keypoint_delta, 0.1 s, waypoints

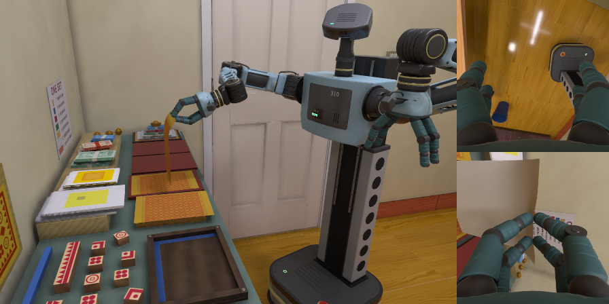R -172 259 1064, -91 35 -23, -34 -94 -8, 0, tips 19 -7 132, 19 9 132, -19 7 133, -19 -8 133. L 384 237 678, 0 100 0, -53 0 85, 112, tips 19 66 131, 19 -66 131, -19 -66 131, -19 66 131. Base. Camera 472, 0 34 94, 100 -1 0

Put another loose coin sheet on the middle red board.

R456508587498494497499493498t500513494i500482491m500480490r500519490 L501499500500501500499500500 B500500500
